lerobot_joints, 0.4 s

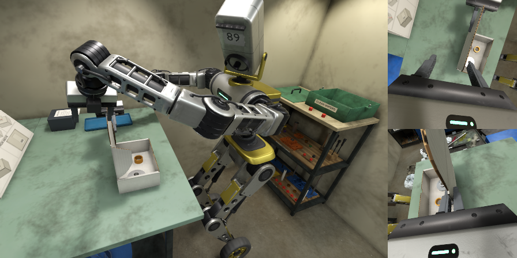R joints 80 34 -76 66 129 -69 -68, 562 -76 162, -1 82 -57, 100 1 0, 7. L joints 106 19 -78 47 108 -90 -54, 599 91 313, 16 -46 -88, -99 -9 -13, 74. Torso joints 346. Base. Camera 530 660 599, -35 -78 -52, -93 37 7
{"right_j1.pos": 80.4, "right_j2.pos": 34.1, "right_j3.pos": -75.5, "right_j4.pos": 65.5, "right_j5.pos": 128.8, "right_j6.pos": -69.3, "right_j7.pos": -68.1, "right_grip.pos": 6, "left_j1.pos": 106.0, "left_j2.pos": 18.6, "left_j3.pos": -77.8, "left_j4.pos": 46.5, "left_j5.pos": 108.1, "left_j6.pos": -90.4, "left_j7.pos": -53.6, "left_grip.pos": 68, "t1.pos": 345.8, "forward.pos": 0.0, "left.pos": 0.0, "turn_left.pos": 0.0}

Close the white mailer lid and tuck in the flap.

{"right_j1.pos": 80.4, "right_j2.pos": 34.2, "right_j3.pos": -75.5, "right_j4.pos": 65.6, "right_j5.pos": 128.8, "right_j6.pos": -69.2, "right_j7.pos": -68.0, "right_grip.pos": 0, "left_j1.pos": 106.8, "left_j2.pos": 12.9, "left_j3.pos": -78.7, "left_j4.pos": 42.0, "left_j5.pos": 105.8, "left_j6.pos": -90.0, "left_j7.pos": -53.0, "left_grip.pos": 68, "t1.pos": 345.8, "forward.pos": 0.0, "left.pos": 0.1, "turn_left.pos": 0.0}
